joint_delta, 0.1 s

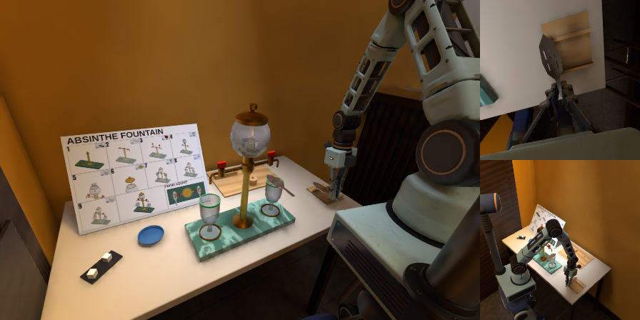R joints 15 39 0 123 -9 25 -18, 375 -110 64, -13 -3 -99, 20 -98 1, 9. Torso joints 391. Base. Camera -164 459 535, 84 -28 -46, -29 -96 6

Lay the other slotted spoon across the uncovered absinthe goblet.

R461433507556506518525492
